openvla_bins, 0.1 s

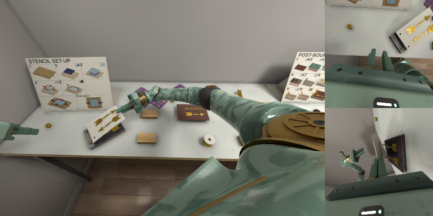R -221 18 597, -88 44 -16, 15 59 80, 1. L -478 84 423, 8 25 96, 98 13 -12, 19. Base. Head -34 47. Camera 537, 0 -68 -73

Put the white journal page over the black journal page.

126 129 128 127 127 130 0 128 128 128 128 128 128 45 128 128 128 128 128
